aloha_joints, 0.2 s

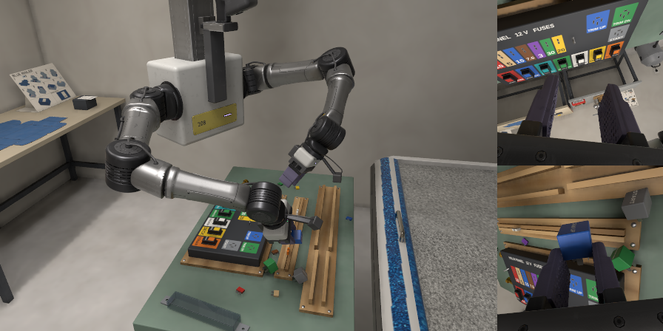R joints 86 44 -99 82 -60 61 -3, 590 -198 120, -5 56 -83, 50 -71 -50, 27. L joints 106 10 -119 84 -29 57 58, 488 -68 192, -39 -45 -80, 29 -89 35, 44. Torso joints 362. Base. Camera 1082 -817 705, -64 63 -44, 71 70 -2
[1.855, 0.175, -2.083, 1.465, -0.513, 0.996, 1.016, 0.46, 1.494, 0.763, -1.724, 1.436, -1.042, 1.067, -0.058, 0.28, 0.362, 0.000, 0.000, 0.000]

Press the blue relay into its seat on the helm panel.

[1.855, 0.175, -2.083, 1.464, -0.513, 0.997, 1.016, 0.46, 1.386, 0.825, -1.601, 1.565, -0.923, 1.028, -0.300, 0.00, 0.362, 0.000, 0.000, 0.000]
